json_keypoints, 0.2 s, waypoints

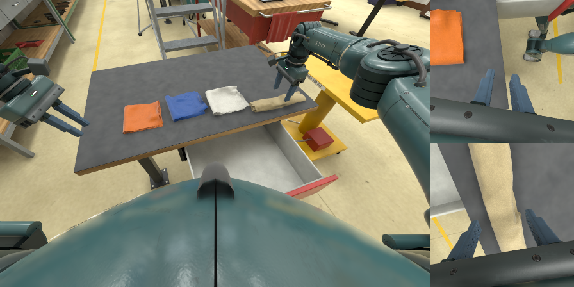R 654 -270 861, 2 2 -100, 95 32 2, 72. L 383 358 952, 0 -42 -91, -100 -1 0, 26. Base. Head 0 54. Camera 102 0 1272, 58 0 -81, 0 -100 0
{"right": {"points": [651.9, -272.4, 981.4, 610.6, -285.3, 860.5, 697.4, -255.5, 862.5]}, "left": {"points": [382.4, 407.8, 1061.4, 359.8, 357.4, 952.4, 405.4, 357.7, 952.4]}, "base": [0.0, 0.0, 0.000], "head": [0.001, 0.950]}

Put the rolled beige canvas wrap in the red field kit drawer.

{"right": {"points": [651.8, -272.0, 968.1, 610.7, -284.9, 847.1, 697.5, -255.2, 849.3]}, "left": {"points": [382.3, 407.7, 1048.2, 360.0, 357.4, 939.2, 405.5, 357.7, 939.2]}, "base": [-0.1, -0.1, 0.000]}
